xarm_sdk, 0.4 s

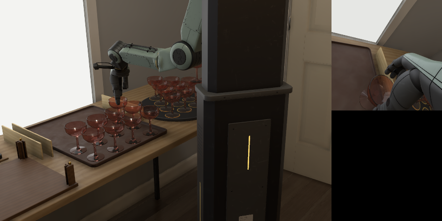R 573 304 905, 0 0 -100, 99 -10 0, 91, tips 20 2 149, 31 112 150, 9 112 150, -13 48 79. Camera -1223 453 1509, 92 -19 -35, -21 -98 -3
arm.set_servo_cartesian([573.3, 304.0, 905.4, -180.0, 0.0, 84.2])
arm.set_gripper_position(672)
arm.move_thumb(19.9, 1.7, 149.0)
arm.move_index(31.0, 112.0, 150.3)
arm.move_middle(8.6, 111.7, 149.9)
arm.move_ring(-13.2, 48.2, 78.9)

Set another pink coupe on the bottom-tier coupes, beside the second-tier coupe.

arm.set_servo_cartesian([573.6, 304.4, 893.7, -180.1, -0.1, 84.2])
arm.set_gripper_position(586)
arm.move_thumb(19.0, 7.8, 148.9)
arm.move_index(31.0, 105.2, 150.1)
arm.move_middle(8.5, 104.2, 149.9)
arm.move_ring(-13.2, 48.2, 79.3)
